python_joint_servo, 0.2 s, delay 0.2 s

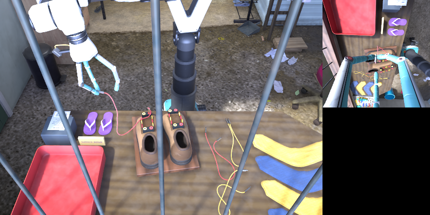R joints 113 67 -97 75 -79 102 47, 543 -432 1165, 5 12 -99, -80 60 4, 40, tips 0 -10 199, 7 4 199, -52 30 200. Torso joints 399. Base. Camera 1298 -304 1835, -69 8 -72, 14 99 -2
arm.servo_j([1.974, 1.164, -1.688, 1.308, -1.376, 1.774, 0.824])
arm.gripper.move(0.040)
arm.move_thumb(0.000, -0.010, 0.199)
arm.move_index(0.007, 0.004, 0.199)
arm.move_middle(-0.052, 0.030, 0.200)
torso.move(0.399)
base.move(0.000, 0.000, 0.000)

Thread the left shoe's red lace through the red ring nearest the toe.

arm.servo_j([1.840, 1.289, -1.696, 1.518, -1.361, 1.589, 0.987])
arm.gripper.move(0.025)
arm.move_thumb(0.000, -0.005, 0.198)
arm.move_index(0.001, -0.003, 0.195)
arm.move_middle(-0.052, 0.031, 0.199)
